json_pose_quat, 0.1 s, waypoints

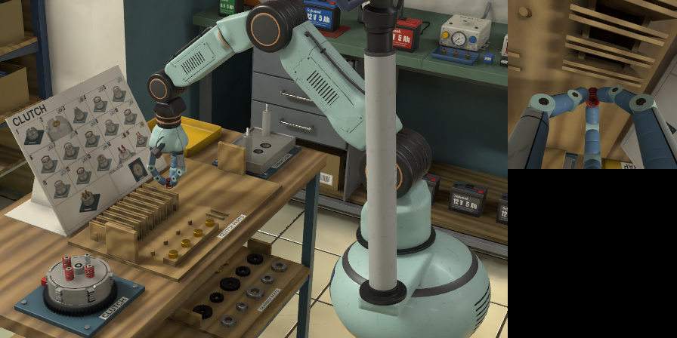R 555 -33 71, 0 0 -100, 96 -26 1, 12, tips 0 -13 146, 12 8 146, -13 8 146. Base. Camera -476 1502 1049, 41 -79 -46, -88 -47 3
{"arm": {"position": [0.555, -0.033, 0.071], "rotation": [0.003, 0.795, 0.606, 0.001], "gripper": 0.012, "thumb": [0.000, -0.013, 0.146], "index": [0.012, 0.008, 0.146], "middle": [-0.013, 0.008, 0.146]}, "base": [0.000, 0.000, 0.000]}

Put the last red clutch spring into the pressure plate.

{"arm": {"position": [0.542, 0.014, 0.097], "rotation": [0.001, 0.792, 0.610, 0.000], "gripper": 0.000, "thumb": [0.000, -0.004, 0.142], "index": [0.002, 0.002, 0.140], "middle": [-0.003, 0.002, 0.140]}, "base": [0.000, 0.000, -0.001]}
